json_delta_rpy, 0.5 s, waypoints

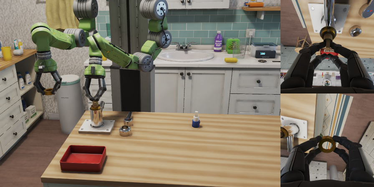R 553 -165 200, 0 0 -100, 41 -91 0, 27, tips 19 -21 146, 18 21 146, -18 24 145, -18 -24 146. L 498 26 164, 43 8 -90, -20 98 -1, 8, tips 18 13 147, 18 -11 148, -18 -7 147, -18 7 147. Base. Camera 1562 592 633, -89 -29 -36, -30 95 -2

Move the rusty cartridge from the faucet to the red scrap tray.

{"right": {"position": {"x": -0.7, "y": 0.6, "z": -0.2}, "rotation": {"roll": -0.1, "pitch": 0.0, "yaw": 0.0}, "grip": 0.10, "thumb": {"thumb_x": -1.4, "thumb_y": 11.6, "thumb_z": -4.0}, "index": {"index_x": 3.0, "index_y": -17.2, "index_z": -6.2}, "middle": {"middle_x": 3.0, "middle_y": -19.9, "middle_z": -6.6}, "ring": {"ring_x": 3.0, "ring_y": 19.0, "ring_z": -6.4}}, "left": {"position": {"x": -0.6, "y": 1.9, "z": 16.0}, "rotation": {"roll": 0.7, "pitch": 0.5, "yaw": 0.0}, "grip": 0.00, "thumb": {"thumb_x": 0.0, "thumb_y": -45.6, "thumb_z": -37.1}, "index": {"index_x": 0.0, "index_y": 56.9, "index_z": -62.5}, "middle": {"middle_x": 0.0, "middle_y": 54.0, "middle_z": -61.8}, "ring": {"ring_x": 0.0, "ring_y": -54.0, "ring_z": -61.7}}, "base": {"forward": -0.1, "left": 0.0, "turn_left": 0.0}}
